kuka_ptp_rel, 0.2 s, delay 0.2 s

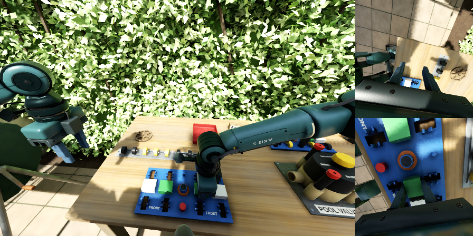R joints 104 26 -114 122 -89 69 5, 338 -70 31, 1 0 -100, 100 -4 1, 37. L joints 120 73 -100 122 108 -102 -42, 346 310 192, -1 0 -100, 100 -3 -1, 45. Torso joints 290. Base. Camera 119 4 459, 85 4 -53, 5 -100 0

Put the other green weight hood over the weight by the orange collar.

R: PTP_REL {A1 -0.24, A2 -0.12, A3 -0.17, A4 -0.11, A5 -0.28, A6 -0.12, A7 0.09}
R: GRIP(27.1)
